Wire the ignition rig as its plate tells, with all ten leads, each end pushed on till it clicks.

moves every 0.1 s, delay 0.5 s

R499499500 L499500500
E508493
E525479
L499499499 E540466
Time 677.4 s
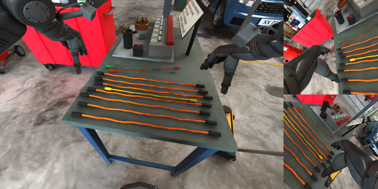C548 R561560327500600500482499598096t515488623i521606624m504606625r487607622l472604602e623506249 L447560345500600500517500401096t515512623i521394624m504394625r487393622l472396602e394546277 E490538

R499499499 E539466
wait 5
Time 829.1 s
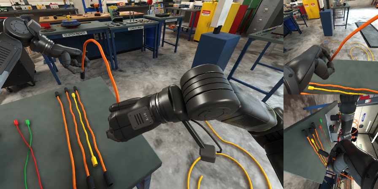C540 R490564303458568560418499443000t517538607i519553608m507545562r490543556l478542551e595569295 L443560361548584475453501412000t518463606i519445608m506455562r490456555l478458550e394557285 E500530

R538483541508498505500 L551471490501465490500t502483490i504517489m500500501
R537483540507499505500 L550471491502466491500t502480488i504519487
R532484535507499504500 L547472491503467491500t503478485i505521484
R526486528506499503500 L543473491504468492500t503476483i506523482r500500501
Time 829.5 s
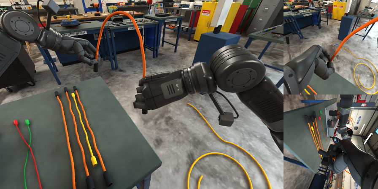C540 R504556321452558566419499442000t517538607i519553608m507545562r490543556l478542551e606571287 L463548359565576501501501400000t518463606i519445608m506455562r490456555l478458550e390554281 E500530

R516491518504499502500 L534479492504474494500t503474481i506525480
R508495509502500501500 L524485495503482496500
R502497503 L512491497501490497500t503475482i506524481
Lt503479486i505521485m500500499r500500499
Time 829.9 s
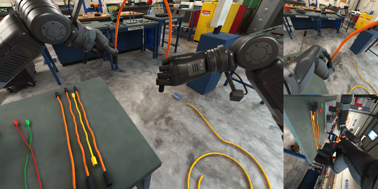C540 R519549338447547570420499440000t517538607i519553608m507545562r490543556l478542551e609573284 L483537357565567535547501412000t518463606i519445608m506455562r489457555l478458550e401544290 E500530

Lt502483490i504518489m500499498r500499498l500500499
Lt501487493i503514492
R499499499 Lm500501500r500500499
Lm500501501l500500501
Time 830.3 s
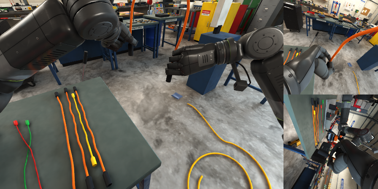C540 R523547344445544571421499439000t517538607i519553608m507545562r490543556l478542551e608573284 L494530356557562555569500428000t518463606i519445608m506455562r490457556l478458551e415537296 E500530

Lr500500501
R498499499 L498500499m500500501r500500501
hold
R498499499 L499500499
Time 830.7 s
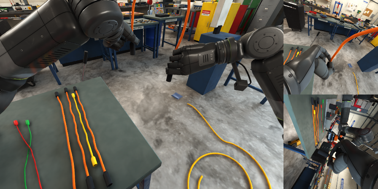C540 R523547344445544571421499439000t517538607i519553608m507545562r490543556l478542551e609573284 L494530356557561555570500428000t518463606i519445608m506454561r490456554l478458550e416537296 E500530

hold
hold
L499499499
B498502503
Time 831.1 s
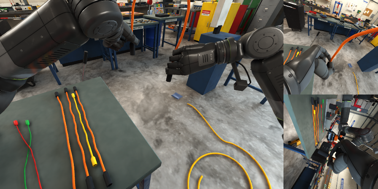C540 R523547344445544571421499439000t517538607i519553608m507545562r490543556l478542551e608573284 L493530356557561555570500428000t518463606i519445608m506455562r490456556l477458551e415537296 E500530

B494508509
B489516517
B483523526
B477530534
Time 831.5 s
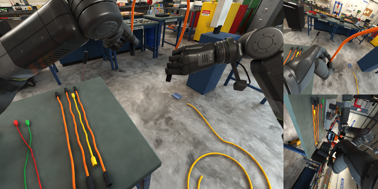C540 R523547344445544571421499439000t517538607i519553608m507545562r490543556l478542551e608573284 L493530356557561555570500428000t518463606i519445608m506455562r490456556l477458551e415537296 E500530

B472536542
B467542548
B463546554
B460550559
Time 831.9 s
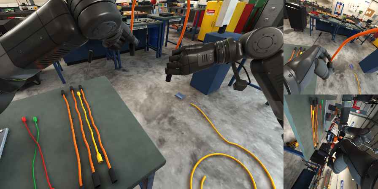C540 R522547343445544571421499439000t517538607i519553608m507545562r490543556l478542551e607572284 L493530355557562555570500428000t518463606i519445608m506455562r490456556l477458551e414537295 E500530

B458552562
B455555565
B454556567
B454556567
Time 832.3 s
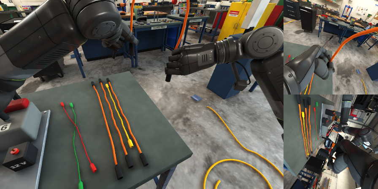C540 R523547343445544571421499439000t517538607i519553608m507545562r490543556l478542551e608572284 L493530355557562555570500428000t518463606i519445608m506455562r490456556l477458551e415537295 E500530

B454556566
B455555565
R499498498 B458551561
B461548557
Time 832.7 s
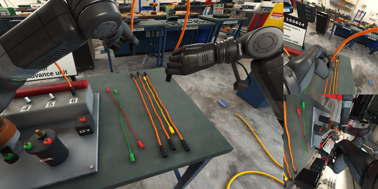C540 R523547343445544571421499439000t517538607i519553608m507545562r490543556l478542551e609572284 L493530355557561555570500428000t518463606i519445608m506455562r490456556l477458551e416537296 E500530

B464545552
B469539546
B474533539
B479527532
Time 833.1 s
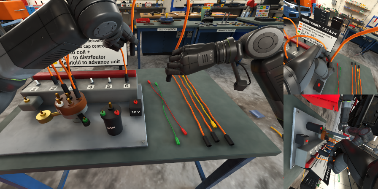C540 R523547343445544571421500439000t517538607i519553608m507545562r490543556l478542551e609573285 L493530356557561555569500428000t518463606i519445608m506455562r490456556l477458551e416537296 E500530

B484521524
B490514516
hold
hold
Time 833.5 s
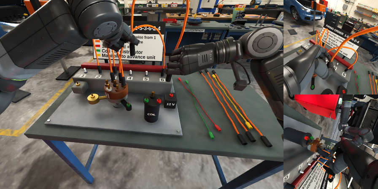C540 R523546344445544571420500439000t517538607i519553608m507545562r490543556l478542551e609573285 L493530356557561555569500428000t518463606i519445608m506455562r490456556l477458551e416537297 E500530

hold
hold
hold
hold
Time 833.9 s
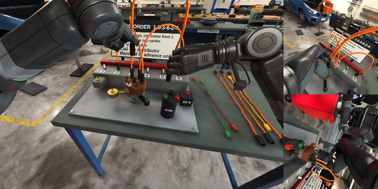C539 R523547344445544572420500439000t517538607i519553608m507545562r490543556l478542551e609573285 L494530356557561555569500428000t518463606i519445608m506455562r490456556l477458551e417537297 E500530

hold
hold
hold
hold
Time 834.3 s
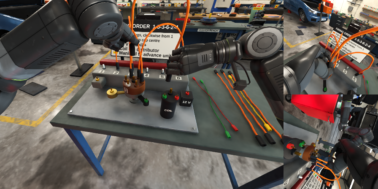C540 R523547344445544571421499439000t517538607i519553608m507545562r490543556l478542551e608572284 L493530356557562555570500428000t518463606i519445608m506455562r490456556l477458551e415537296 E500530

R503503501500501500500 L497505500
R507508505501502500500 L494513503501502499500
R512516509502503499500 L490526509502503498500
R514521511504503497500 L486537513502504498500
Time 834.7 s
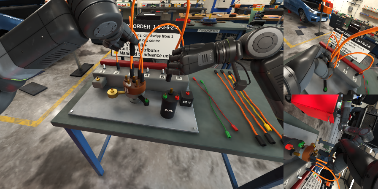C540 R523547344445544571420499439000t517538607i519553608m507545562r490543556l478542551e608573284 L493530356557561555570500428000t518463606i519445608m506455562r490456556l477458551e415537296 E500530

R511522510504502495500 L484542514502505498500e477532492
R507518506504502495500 L485540513502505498500e477528490
R503511502503501496500 L489529508502503498500
R501507499 L493518504501502499500
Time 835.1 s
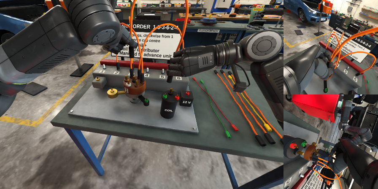C540 R526550346447543573419500441000t517538607i519553608m507545562r490543556l478542551e610575283 L492536358559560554568500427000t518463606i519445608m506455562r490456556l477458551e412542296 E500530

R500501499501500499500 L497506501t501485492i503515491
Lt501487493i503514492
hold
R499499499 Lt501487492
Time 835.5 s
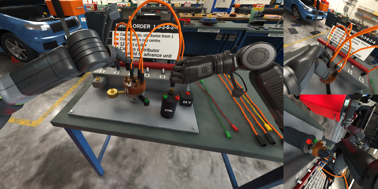C540 R530558349452542577418508444000t517538607i519553608m507545562r490543556l478542551e612577280 L486552363563557552564500423000t518463606i519445608m506455562r490456556l477458551e404553292 E500530

hold
hold
R498500498
R497501498
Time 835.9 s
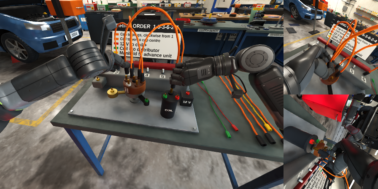C540 R530559349452542577418509444000t517538607i519553608m507545562r490543556l478542551e612578280 L486554363564557552563500422000t518464607i519445608m506455562r490456556l477458551e402555291 E500530

R497502498
R498503499
R499503499
R500503499
R500502499
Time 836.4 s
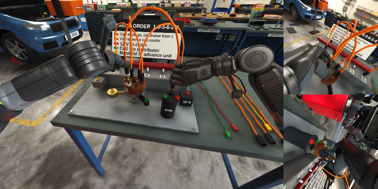C540 R529559349452542577418509444000t517538607i519553608m507545562r490543556l478542551e612578280 L486554363564557552563500422000t518464606i519446608m506455562r490456556l477458551e402555291 E500530

hold
hold
hold
R499504498
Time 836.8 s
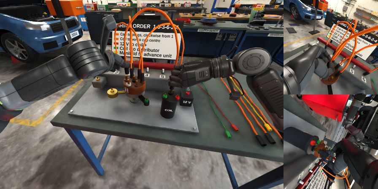C540 R529561349452542577418509444000t517538607i519553608m507545562r490543556l478542551e612579279 L486554363564557552563500422000t518464606i519446608m506455562r490456556l477458551e402555291 E500530

R499509499
R499512499
R499516500
R499517501
R500519501t505527478
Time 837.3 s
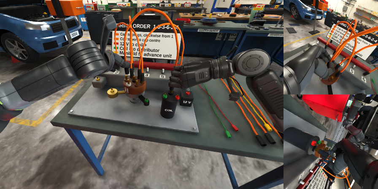C540 R529562349452542577418509444000t517538607i519553608m507545562r490543556l478542551e612579279 L486554363564557552563500422000t518464606i519446608m506455562r490456556l477458551e402555291 E500530

R500519501
L500500501
hold
hold
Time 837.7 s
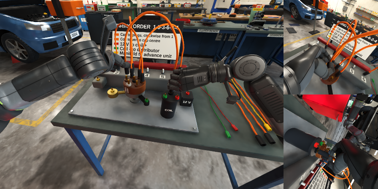C540 R529564350452540578418509444000t517538607i519553608m507545562r490543556l478542551e612582278 L486554364564557552563500422000t518464606i519446608m506455562r490456556l477458551e403555292 E500530

hold
R499512501t504524482i506477482m500500501r500500501l500500501
R499509500499500499500t502513491i503489492m500499505r500498503l500500503
R499505500t501498498i500504499m500499506r500498506l501498506 L501499501
R499501499500500500500t500492500i499510500m500499506r500498509l501497507 L502500502
R499500498t500491502i499512501l500499503 L505502504
R499498497t500492501i499510501l500500502 L509505506501500500500
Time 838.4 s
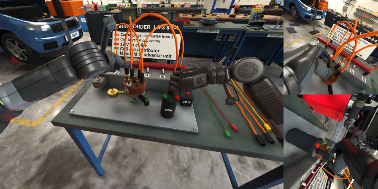C539 R529565350452540578418509444000t517538607i519553608m507545562r490543556l478542551e612582278 L486554364564557552563500422000t518464606i519446608m506455562r490456556l477458551e403555292 E500530

R501495495500500501500t500498500i499503501m499500505l500500502e504497497 L512508509
R504494493499500502500i500499500l500500502 L513510511502500501500
R508493489497500503500l500500501 L512509510
R512490485496500504500t500501500m500500501l501500501 L509506507
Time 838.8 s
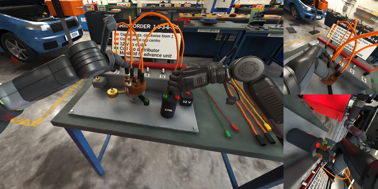C540 R529566349452541578418509444003t518534606i518559607m507544569r490540563l479539557e612582277 L486554364564557552563500422000t518464606i519446608m506455562r490456556l477458551e403555292 E500530

R515483480496500504500 L504503503
R515477478497500503500 L501501500
R513476479
R509480484
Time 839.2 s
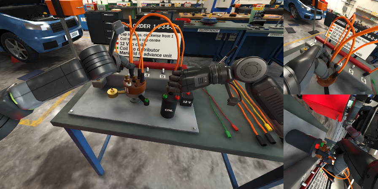C540 R530564347451541577417507444010t518529607i518565608m506543574r490540566l478540559e614581275 L491558369564557553563502422000t518464606i519446608m506455562r490456556l477458551e408557295 E500530

R505488490
hold
hold
R499499500
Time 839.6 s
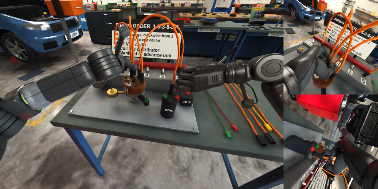C540 R536557340449542575417500444009t518530607i518564608m506543574r490540566l479540560e619578271 L493559370563557553563502422000t518464606i519446608m506455562r490456556l477458551e409558295 E500530

hold
L499499498501500501500
L498501498502500501500
L498503498502500501500
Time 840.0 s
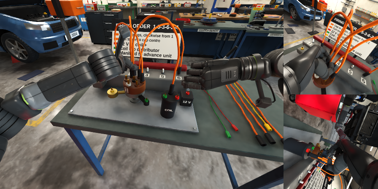C540 R538554337449542575417500444009t518530607i518564608m506543574r490540566l479540560e621577270 L493560370563557553563502422000t518464606i519446608m506455562r490456556l477458551e409558295 E500530

L499504498
L499503498
L499503499
L499503499
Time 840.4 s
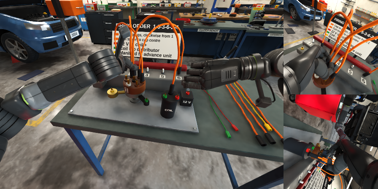C540 R538553337449542575417500444009t518530607i518564608m506543574r490540566l479540560e621577270 L493560370563557553563503422000t518464606i519446608m506455562r490456556l477458551e409558295 E500530

hold
hold
hold
L500504499
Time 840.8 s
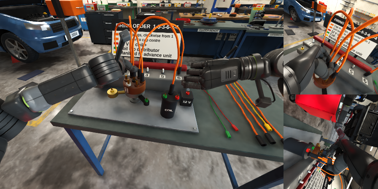C540 R538553337449542575417500444009t518530607i518564608m506543574r490540566l479540560e621577270 L492561370563556554563505422000t518464606i519446608m506455562r490456556l477458551e409560295 E500530

L500510498e500503499
L500514499e499504499
L499515500t501485492i503515491
L499517500t502482490i504517489l501501500
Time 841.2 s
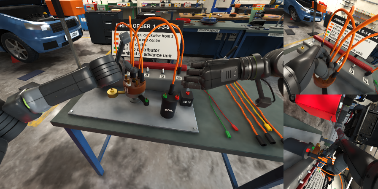C540 R538554337449542575417500444009t518530607i518564608m506543574r490540566l479540560e621577270 L492562370563556554563505422000t518464606i519446608m506455562r490456556l477458551e409560295 E500530

L499519500t502480488i504519487
L499516500t503478486i505521485
Lt503475484i505523483
Lt503473481i506525480
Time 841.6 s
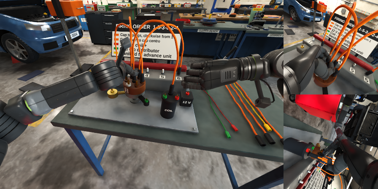C540 R538554337449542575417500444009t518530607i518564608m506543574r490540566l479540560e620577270 L493566370563556554563505422000t518464606i519446608m506455562r490456556l477458551e408561295 E500530

Lt503474482i506525481
hold
R498497499t500501499i500499499 L498514499t503476485i505522484m500500501r500501501l500500501
R498496498499501500500t500504498i500495498m500500498r500500499l500500498 L498512499t501487493i502511493m500501505r500502503l501502502
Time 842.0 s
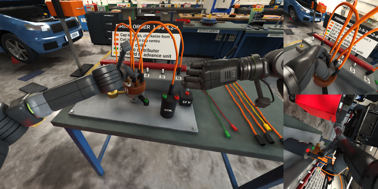C539 R538554337449542575417500444009t518530607i518564608m506543574r490540566l479540560e620577271 L493567371563555555562506422000t519463605i519446607m506455562r490457556l478458551e408563295 E500530

R497492496499502499500t500501499i500498499m501500500r499500500l500499500 L498509499499499501500t499501501i499497499m500503508r500501505l501502505
R496489493499503499500t501504498i501495498m500500498r500500498l500500498 L498505499500500500500t499507503i498491501m500501507r500502506l501502507
R494485490499504499500t500498501i500502501m500500501r500500501l500500501 L498501499t499508504i498490502m500500506r500501504
R493482488498505499500 L498497499501500500500t498508503i498491502m500500503r500500502
R493480487498506499500i499503502 L497491497t498504500i499498501m500500502r500500502l500500502
R494481486498506499500 L494489493500500499500t499500499i500501500m500500502r500500502
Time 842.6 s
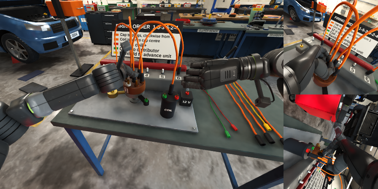C540 R538553337450543575417500445005t518532605i518562607m506543573r490540565l479540559e620576271 L493567371563555554562506422000t519463605i519445607m506456565r490458558l478460552e408563295 E500530

R494482487498506499500 L486484488498500499500t500498498i500503499r500500502
R493482488498506499500e500483504 L477477482497501499500r500500502e479486489
R493482488498506499500 L470471476497504500500e469482482
R493482488498505499500 L466468470496510501500r500501501
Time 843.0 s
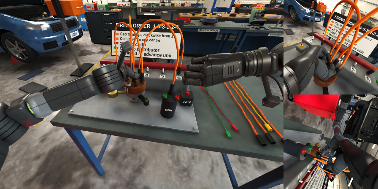C540 R536547333455545577414500450007t518531606i518563607m506543574r490540566l479539560e621571271 L493567370563555555562506422010t517471608i517434608m506457572r490459563l479461558e408562294 E500530

R494486490498504499500 L465471468496518502500
R496490493499503499500 L465474468496526504500
R498494496499502499500 L466477468497532505500
R499497498 L468477467498535506500
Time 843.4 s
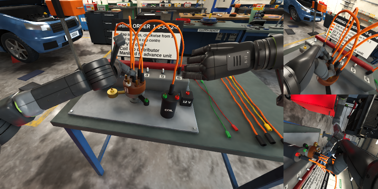C540 R534540328463548579409500458007t518531606i518563608m506543574r490540566l479539560e621565273 L486560365564556553562503422008t517470606i518437608m507457574r490459565l478461560e400558290 E500530

L469477467499535506500
R500499499 L469477467500536506500
L472479469500534505500
L476483473501529504500
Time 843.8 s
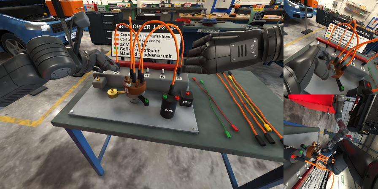C540 R533535325468550580407500463007t518531606i518563608m506543574r490540566l479539560e621561275 L473549351573561530538501407008t517469606i518437608m507457574r490460566l478461560e383553275 E500530

L483487480501521504500
L490493489500513503500
L496496494500507501500
hold
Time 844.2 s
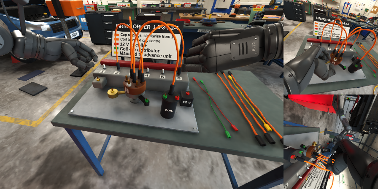C540 R533535325468551580407500463007t518531606i518563608m506543574r490540566l479539560e621561275 L461541336573568493490501401008t517470606i518437608m507457574r490460566l478461560e377553267 E500530

hold
hold
hold
hold
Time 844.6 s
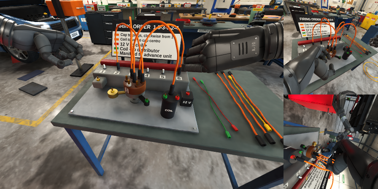C540 R533535325468551580407500463007t518531606i518563608m506543574r490540566l479539560e621561275 L454537329566571475464501407008t517470606i518437608m507457574r490460566l478461560e378552268 E500530

R501499499 L502499500
R502499499
hold
hold
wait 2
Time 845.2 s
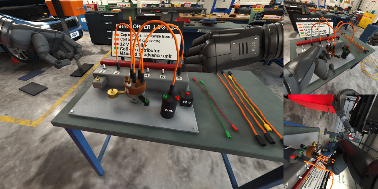C540 R533535325468551580407500463007t518531606i518563608m506543574r490540566l479539560e621561275 L454536329566571475463501407008t517470606i518437608m507457574r490460566l478461560e378552268 E500530

B500496501
B499490504
B499482507
L504499498500500501500 B498474510
B498466513
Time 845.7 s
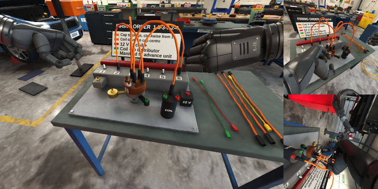C540 R533535325468551580407500463007t518531606i518563608m506543574r490540566l479539560e621561275 L454536329566571475463501407008t517470606i518437608m507457574r490460566l478461560e378552268 E500530

L503499499 B497459516
B497453518
B497448520
B497442522
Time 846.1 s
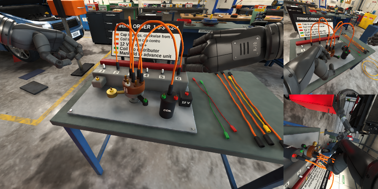C540 R534535325468551580407500463007t518531606i518563608m506543574r490540566l479539560e622561275 L455537329566571475463501407008t517470606i518437608m507457574r490460566l478461560e379552268 E500530

B496438524
B496434526
B496430528
B496428528
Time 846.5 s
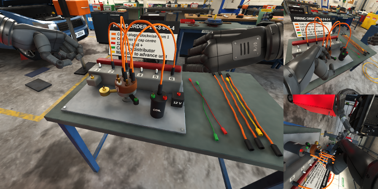C540 R533535325468551580407500463007t518531606i518563608m506543574r490540566l479539560e622561275 L454537329565571475463501407008t517470606i518437608m507457574r490460566l478461560e379552268 E500530

B496426528
B496424529
B496425529
B496427528
